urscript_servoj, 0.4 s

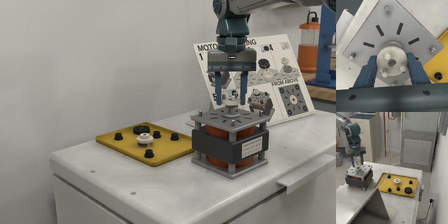R joints -80 51 -92 110 52 79 23, 469 149 167, -1 -1 -100, 77 64 -1, 46. Torso joints 493. Camera -86 934 423, 67 -68 -29, -72 -69 -2
servoj([-1.3992, 0.8889, -1.6127, 1.9256, 0.9029, 1.3842, 0.4064])
rq_move(149)
set_torso([0.493])

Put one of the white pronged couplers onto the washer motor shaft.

servoj([-1.3931, 0.8977, -1.5938, 1.9382, 0.9180, 1.3636, 0.4010])
rq_move(171)
